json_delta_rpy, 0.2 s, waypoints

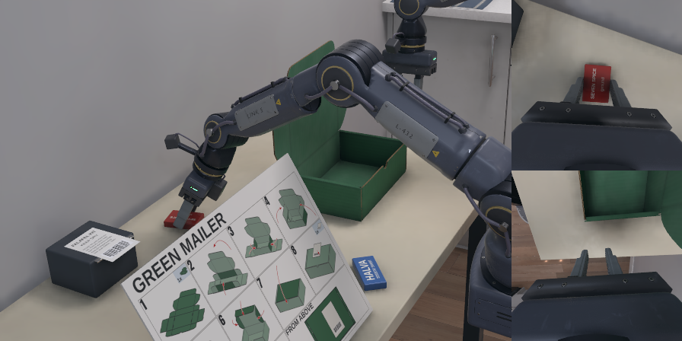R 483 -232 135, -3 13 -99, 99 12 -1, 31. L 731 253 19, 45 15 -88, 32 -95 0, 50. Base. Camera -305 1340 832, 55 -71 -44, -81 -59 -6

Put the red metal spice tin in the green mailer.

{"right": {"position": {"x": 0.1, "y": 0.0, "z": 0.0}}, "left": {"position": {"x": -2.7, "y": -0.5, "z": 10.0}, "rotation": {"roll": -0.4, "pitch": -0.6, "yaw": -0.2}, "grip": 0.43}, "base": {"forward": 0.1, "left": 0.0, "turn_left": 0.0}}
